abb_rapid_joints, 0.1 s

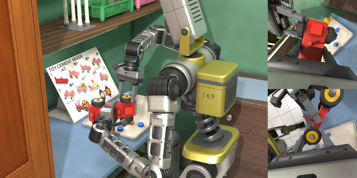R joints 97 18 -87 118 -86 79 20, 309 42 229, 3 24 -97, 99 -14 0, 57. L joints -12 23 0 121 -75 65 -161, 343 86 178, 26 -97 0, 0 0 -100, 70. Torso joints 392. Base. Camera -505 1361 913, 47 -79 -38, -86 -50 -1
T_ROB_R: MoveAbsJ [96.5,17.9,-86.6,118.4,-86.4,78.5,19.5], vmax, fine, tool0;
T_ROB_R: g_MoveTo 56.5;
T_ROB_L: MoveAbsJ [-11.8,22.6,0.2,121.1,-75.3,64.5,-161.3], vmax, fine, tool0;
T_ROB_L: g_MoveTo 69.7;
Set_torso [391.8];
Set_base [0.0,0.0,0.0];

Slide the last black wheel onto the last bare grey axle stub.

T_ROB_R: MoveAbsJ [96.8,17.5,-86.7,118.3,-86.4,78.8,19.7], vmax, fine, tool0;
T_ROB_R: g_MoveTo 66.5;
T_ROB_L: MoveAbsJ [-11.8,22.6,0.2,121.1,-75.2,64.5,-161.4], vmax, fine, tool0;
T_ROB_L: g_MoveTo 59.6;
